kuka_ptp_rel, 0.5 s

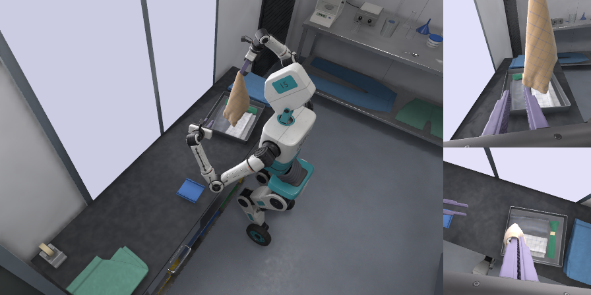R joints 141 13 -79 58 116 -115 44, 424 -65 514, 29 13 -95, 25 -97 -6, 2. L joints 39 40 9 108 105 -96 -29, 453 202 296, 26 -89 -37, -96 -28 0, 27. Torso joints 253. Base. Camera -290 1231 1639, 33 -53 -78, -81 -58 6

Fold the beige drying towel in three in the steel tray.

R: PTP_REL {A1 9.54, A2 -4.91, A3 -25.18, A4 -9.05, A5 21.06, A6 -0.28, A7 -1.96}
R: GRIP(1.4)
L: PTP_REL {A1 -0.33, A2 -0.05, A3 0.09, A4 0.08, A5 -0.07, A6 0.05, A7 -0.20}
SET_torso({t1 1.7})
